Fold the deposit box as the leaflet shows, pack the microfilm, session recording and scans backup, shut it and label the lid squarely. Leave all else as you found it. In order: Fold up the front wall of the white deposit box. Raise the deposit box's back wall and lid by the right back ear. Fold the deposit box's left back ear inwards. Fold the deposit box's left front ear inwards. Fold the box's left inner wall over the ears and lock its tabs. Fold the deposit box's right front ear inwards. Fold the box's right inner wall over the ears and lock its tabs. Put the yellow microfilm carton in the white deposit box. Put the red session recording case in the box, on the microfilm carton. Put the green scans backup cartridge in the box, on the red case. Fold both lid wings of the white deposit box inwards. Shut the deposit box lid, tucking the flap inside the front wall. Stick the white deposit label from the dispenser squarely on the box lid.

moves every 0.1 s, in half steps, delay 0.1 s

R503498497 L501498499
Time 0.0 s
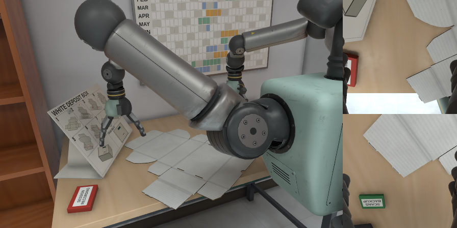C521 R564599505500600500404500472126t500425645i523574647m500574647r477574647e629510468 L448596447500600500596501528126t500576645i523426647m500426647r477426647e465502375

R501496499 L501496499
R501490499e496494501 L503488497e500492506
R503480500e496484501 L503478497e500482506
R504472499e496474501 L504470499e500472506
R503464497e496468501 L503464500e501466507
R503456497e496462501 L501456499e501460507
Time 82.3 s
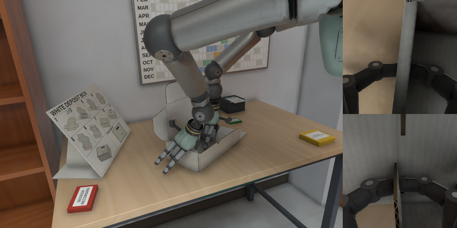C521 R537629497495600499439497421000t500489626i523584642m500505628r477582643e595509513 L496626452457588522563512577003t500516629i523411640m500495630r477411640e495511390

R509514495 L500512500513502493500e487508468
R509510495 L501516501514502495500t500485491r500504502e489516464
R509508495 L501520501510500496500m500521485r500505503e496526471
L500524500e502528485
L500530500e509530498
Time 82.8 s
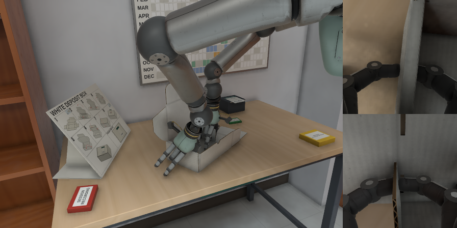C521 R537629497496600500439498421000t500488627i523584642m500504629r477581644e594509513 L496627453461587531564502577004t500516628i523411640m500494629r477417643e492512383

L501536499499498501500
L501538499
L500536497498498504500
L500536497498498504500
L500536497498498504500
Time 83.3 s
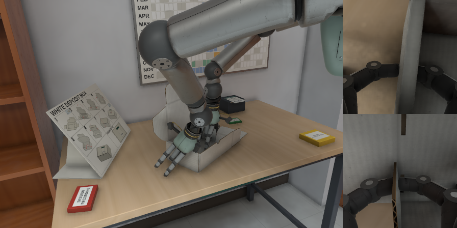C521 R537629497496600500439498421000t500488627i523584642m500504629r477581644e594509513 L496627453460587529564503576004t500516627i523411640m500493629r477417643e492514383

L500536497497498506500t500493497m500513494r500501500
Lt500500501m500501500r500499500
Lt500501500m500500501r500499500
Lm500499500
Lt500501500r500499499
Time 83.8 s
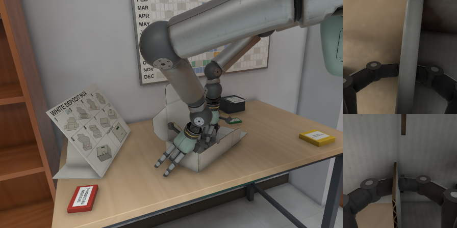C521 R537629497497600500439498420000t500488627i523584642m500504629r477581644e594509513 L497628453461588528565505576006t500516627i523411640m500493629r477415643e493514383

Lt500501500m500499500
Lt500503500m500497500
Lt500504500r500503501
Lr500504502
Lt500501500r500504502
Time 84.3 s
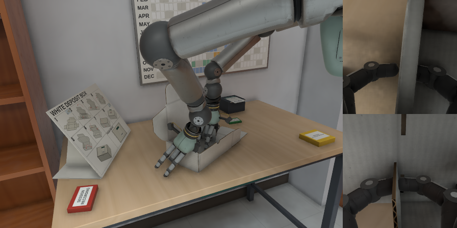C521 R537629497497600500439498421000t500488627i523584642m500504629r477581644e594509513 L497628453462589526565505576011t500519627i523411640m500490630r477414642e493514384

Lt500499500r500504502
Lt500498500
Lt500497500r500504503
Lt500497500r500504503
Lr500505503
Lr500503502
hold
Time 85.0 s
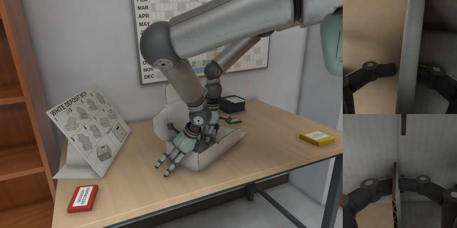C521 R537629497496600500439498421000t500488627i523584642m500504629r477581644e594509513 L497628452462589526565506576011t500518627i523411640m500489630r477416643e493514384

Lt500498499r500502501
Lr500505503
L499530501502498511500r500506503
L499530501499498514500r500504502
L499530501498496515500r500504501
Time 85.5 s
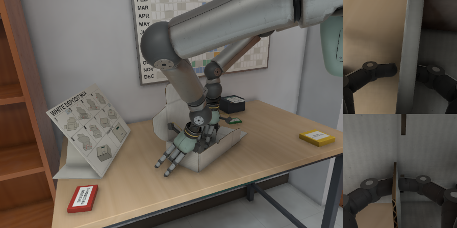C521 R537629497497600500439498421000t500488627i523584642m500504629r477581644e594509513 L497628452461589525565507575010t500517627i523411640m500489630r477417644e493514384

L500530503498496515500
L500530503498496515500r500503500
L500530503499496517500r500500499
Lt500497499r500497499
Lr500498500
